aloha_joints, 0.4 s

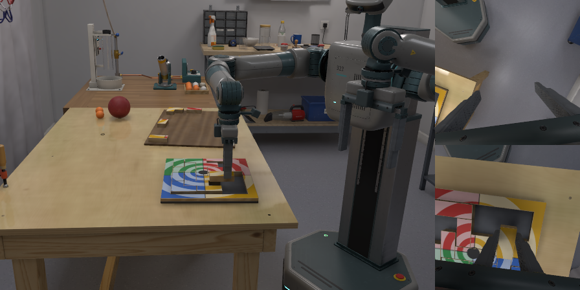R joints 89 14 -92 78 -90 88 -83, 674 -22 68, -1 -1 -100, 55 84 -1, 38. L joints 111 58 -94 91 101 -103 35, 603 427 258, 0 0 -100, 0 100 0, 128. Torso joints 594. Base. Camera 1484 1032 620, -56 -76 -33, -81 58 2
[1.933, 1.007, -1.642, 1.596, 1.769, -1.798, 0.605, 1.00, 1.556, 0.242, -1.599, 1.358, -1.579, 1.543, -1.445, 0.30, 0.594, 0.000, 0.000, 0.000]

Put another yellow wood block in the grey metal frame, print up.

[1.932, 1.007, -1.642, 1.595, 1.769, -1.798, 0.604, 1.00, 1.544, 0.236, -1.602, 1.346, -1.589, 1.526, -1.469, 0.20, 0.594, 0.000, 0.000, 0.000]
